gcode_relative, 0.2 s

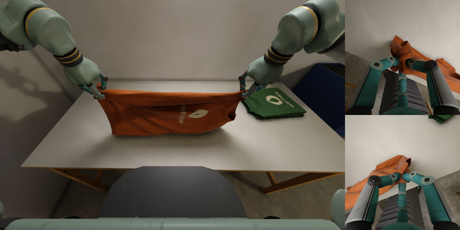R 486 -292 1096, 24 0 -97, -84 -50 -21, 5, tips 0 -12 145, 8 3 143, -10 5 143. L 479 285 1096, 24 0 -97, 84 -49 21, 7, tips 0 12 144, 10 -5 143, -10 -6 144. Base. Head 0 48. Camera 105 0 1387, 67 0 -75, 0 -100 0

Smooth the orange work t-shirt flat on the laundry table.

T1 G91 G1 X12.9 Y-0.2 Z19.3 A0.1 B-2.2 C-0.1 S8.4
T2 G91 G1 X14.2 Y0.5 Z18.0 A-0.1 B-2.2 C0.0 S5.9
